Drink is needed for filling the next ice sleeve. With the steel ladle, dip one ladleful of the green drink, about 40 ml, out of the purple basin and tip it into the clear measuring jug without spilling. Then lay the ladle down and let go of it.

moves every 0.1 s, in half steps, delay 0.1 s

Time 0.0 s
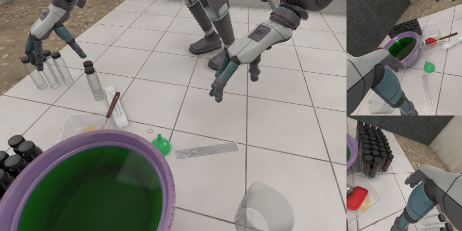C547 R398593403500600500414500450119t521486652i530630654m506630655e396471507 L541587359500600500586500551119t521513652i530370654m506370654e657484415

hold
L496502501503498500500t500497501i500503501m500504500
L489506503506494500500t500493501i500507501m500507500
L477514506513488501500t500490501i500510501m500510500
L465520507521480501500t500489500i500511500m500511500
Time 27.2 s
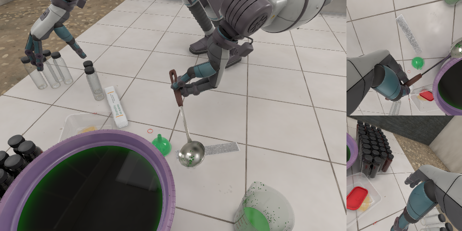C547 R398593403499600500414499450119t521486652i530630654m506630655e396472507 L500594364411546493458414473003t522457653i529432655m506434653e623541434

L401504568499514521500
L401506568499514521500
L400506566499514518500
L401508565500514517500
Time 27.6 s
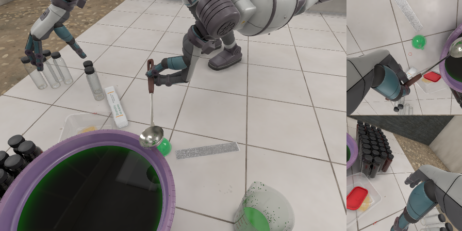C547 R398593403499600500414499450119t521486652i530630654m506630655e396472507 L480594378405532502468408477003t522457653i529432655m506434653e615548439

L401508562500514517500
L401512562501512516500
L401514562500512514500
L400520564500512514500
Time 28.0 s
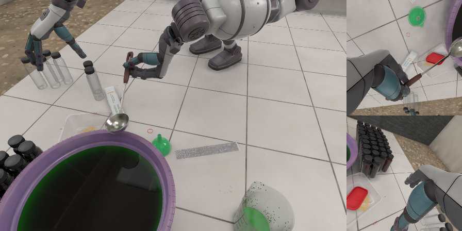C547 R398593403499600500414499450119t521486652i530630654m506630655e396472507 L459595392403521510477405479003t522457653i529432655m506434653e603555442

L402528561499512516500
L408542561499512516500e438522514
L428566549497510514500
L449590534499508513500
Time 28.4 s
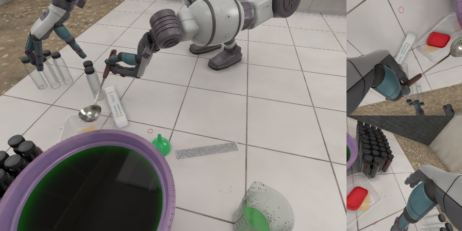C547 R398593403499600500414499450119t521486652i530630654m506630655e396472507 L442600403402512518485403481003t522457653i529432655m506434653e590560445

L477610511499504510500
L496616487497502506500
L510608470497500503500
L510588465
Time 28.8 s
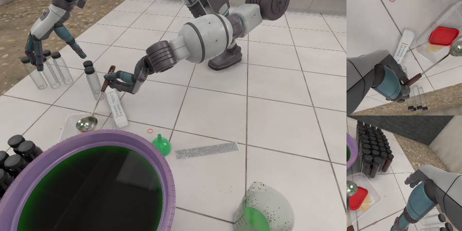C547 R398593403499600500414499450119t521486652i530630654m506630655e396471507 L435622406403504522492402483003t522457653i529432655m506434653e582563447

L507560467
L506538477499498499500
L503516489
L501506496
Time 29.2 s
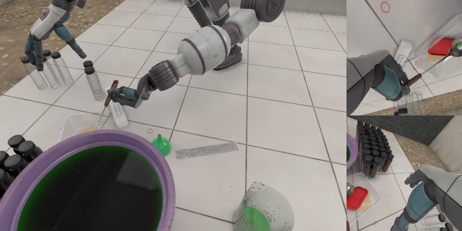C547 R398593403499600500414499450119t521486652i530630654m506630655e396471507 L436633401402503521493402483003t522457653i529432655m506434653e577563445

hold
hold
hold
L501506496
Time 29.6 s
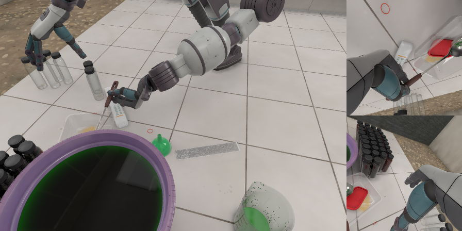C547 R398593403500600500414500450119t521486652i530630654m506630655e396471507 L436633400402504521492402483003t522457653i529432655m506434653e577563445

L501514490500502500500
L500528483500504500500
L501540479500506500500
L500540483501506499500
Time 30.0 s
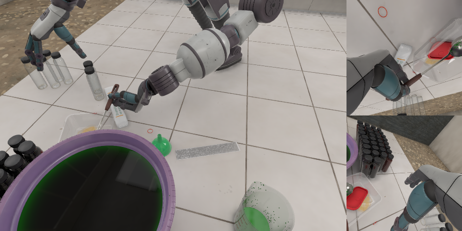C547 R398593403500600500414499450119t521486652i530630654m506630655e396471507 L437637398403504523492402483003t522457653i529432655m506434653e575563443

L501534487
L500524494
L501518499
hold
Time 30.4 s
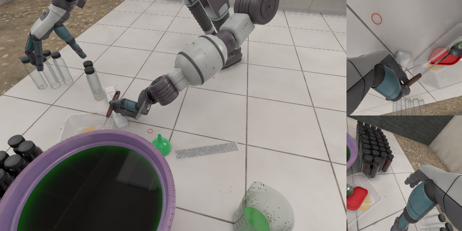C547 R398593403499600500414499450119t521486652i530630654m506630655e396471507 L437644396403504525491402482003t522457653i529432655m506434653e570563440

hold
L500500500
hold
hold
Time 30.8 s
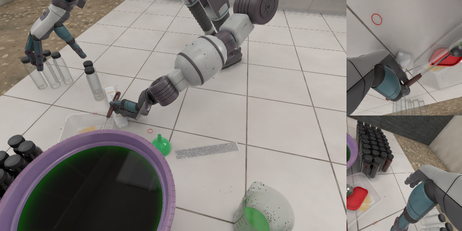C547 R398593403500600500414499450119t521486652i530630654m506630655e396471507 L437644396403504525491402482003t522457653i529432655m506434653e570563440

Lt501490497i500508497m500502499
Lt501500500i500501500m500501500
Lt500501500i500499500m500499500
hold
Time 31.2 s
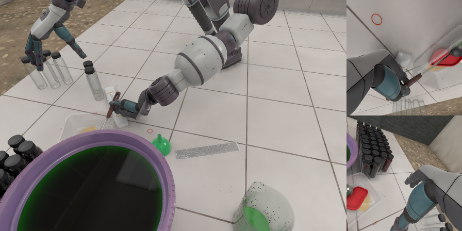C547 R398593403500600500414500450119t521486652i530630654m506630655e396471507 L437644396403504525491402483004t522458653i530432655m506434653e570563440

Lt500500499i500499500m500499500
Lt500501500i500499500m500498500
Lt500504500i500495500m500495500
Lt500509500i500488499m500490501
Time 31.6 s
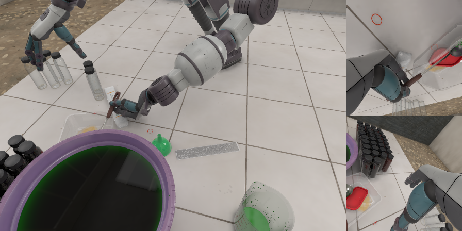C547 R398593403500600500414500450119t521486652i530630654m506630655e396471507 L437644396403504525491402483008t522460653i530430655m506432653e570563440

Lt499510500i500486499m500487501
Lt499511500i500487499m500486501
Lt500510500i500489500m500487500
Lt500511500i500490500m500487500
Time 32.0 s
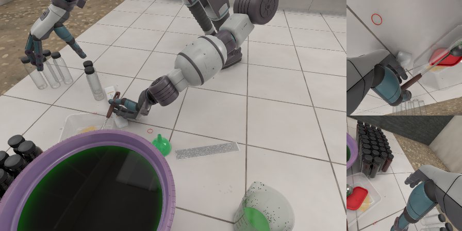C547 R398593403500600500414500450119t521486652i530630654m506630655e396471507 L437644396403504525491402483034t521471653i530415654m506417654e570563440

Lt500511500i500489500m500488500
Lt500512500i500489500m500488500
Lt500511500i500490500m500490500
Lt500506500
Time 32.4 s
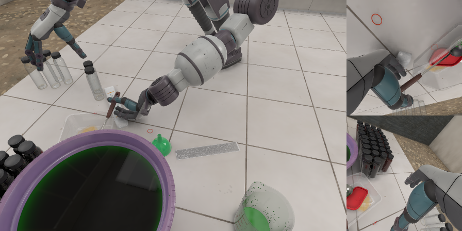C547 R398593403500600500414499450119t521486652i530630654m506630655e396471507 L437644396403504525491402483062t521484653i530402654m506402654e570563440

Lt500502500
Lt500499500
hold
hold
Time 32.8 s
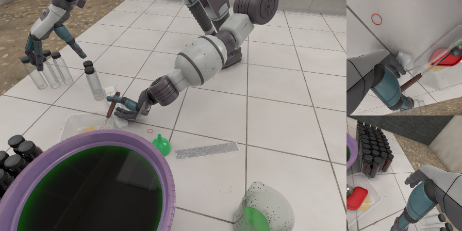C547 R398593403500600500414500450119t521486652i530630654m506630655e396471507 L437644396403504525491402483070t521488653i530397654m506397654e570563440

hold
hold
L504500499
L513500496
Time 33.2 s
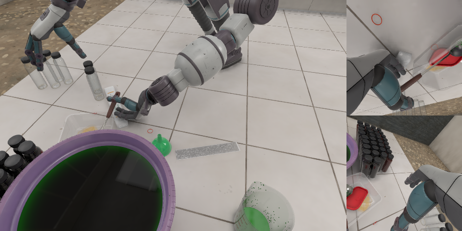C547 R398593403500600500414500450119t521486652i530630654m506630655e396471507 L437644396403504525491402483070t521487653i530397654m506397654e570563440

L531496492
L551488489
L566472484
L569448482
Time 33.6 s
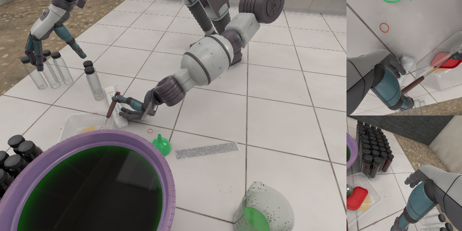C547 R398593403500600500414500450119t521486652i530630654m506630655e396471507 L444643394403505525491402483070t521487653i530397654m506397654e574563440

L565426483
L552410487
L541410490
L531418492
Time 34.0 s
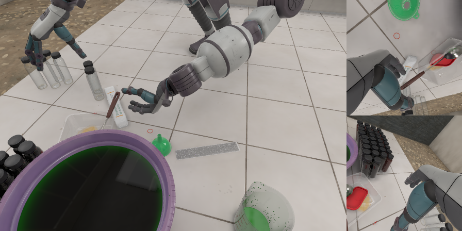C547 R398593403500600500414500450119t521486652i530630654m506630655e396471507 L456628391403505524490402483070t521487653i530397654m506397654e590559440

L524438496
L516458496
L508478497
hold
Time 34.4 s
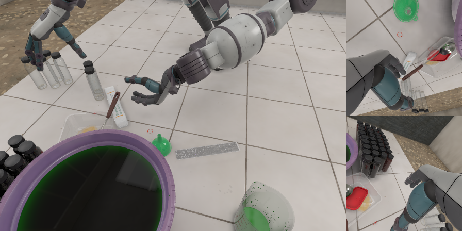C547 R398593403500600500414500450119t521486652i530630654m506630655e396472507 L461616390403505525491402483070t521487653i530397654m506397654e599555439

hold
hold
hold
hold
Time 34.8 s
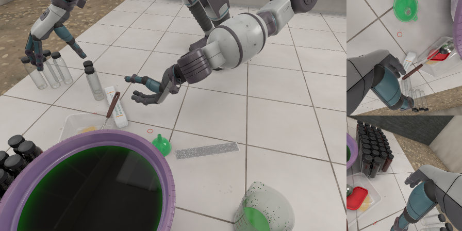C547 R398593403500600500414500450119t521486652i530630654m506630655e396472507 L461616390403504525491402483070t521487653i530397654m506397654e600555438

hold
hold
hold
hold
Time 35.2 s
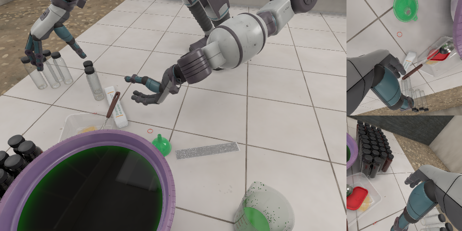C547 R398593403500600500414499450119t521486652i530630654m506630655e396471507 L461616390403504525491402483070t521487653i530397654m506397654e600555439

hold
hold
hold
hold
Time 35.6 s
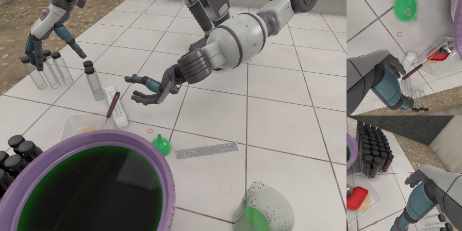C547 R398593403500600500414499450119t521486652i530630654m506630655e396471507 L461616390403504525491402483070t521487653i530397654m506397654e600555439

hold
hold
hold
hold
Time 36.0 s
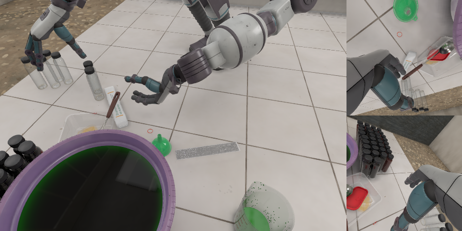C547 R398593403500600500414499450119t521486652i530630654m506630655e396471507 L461616390403504525491402483070t521487653i530397654m506397654e600555439

done
